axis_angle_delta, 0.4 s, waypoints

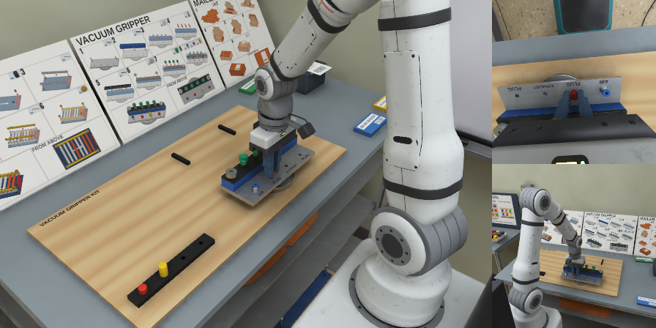R 417 -107 67, 0 -1 -100, 0 100 -1, 14. Base. Camera -35 549 680, 50 -62 -60, -78 -63 1

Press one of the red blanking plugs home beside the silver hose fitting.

position: 0.0 0.0 -0.8; gripper: 0.0
base: 0.0 0.0 0.0
